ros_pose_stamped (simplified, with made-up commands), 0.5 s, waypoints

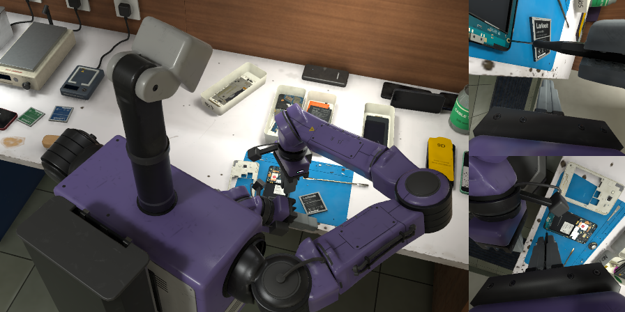R 423 -54 92, 0 0 -100, 56 83 0, 7. L 397 -141 33, 57 -67 -47, 24 -41 88, 0. Base. Camera -346 -445 1165, 54 39 -75, 58 -81 0
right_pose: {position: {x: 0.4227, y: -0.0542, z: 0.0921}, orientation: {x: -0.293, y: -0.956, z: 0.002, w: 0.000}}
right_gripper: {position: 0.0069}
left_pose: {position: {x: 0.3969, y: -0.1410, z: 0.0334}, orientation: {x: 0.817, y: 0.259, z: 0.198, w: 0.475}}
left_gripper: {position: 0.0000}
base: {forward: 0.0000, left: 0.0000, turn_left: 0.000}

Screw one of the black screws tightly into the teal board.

right_pose: {position: {x: 0.4218, y: -0.0550, z: 0.0909}, orientation: {x: -0.812, y: -0.583, z: 0.001, w: 0.000}}
right_gripper: {position: 0.0000}
left_pose: {position: {x: 0.3970, y: -0.1411, z: 0.0333}, orientation: {x: 0.817, y: 0.259, z: 0.198, w: 0.475}}
left_gripper: {position: 0.0003}
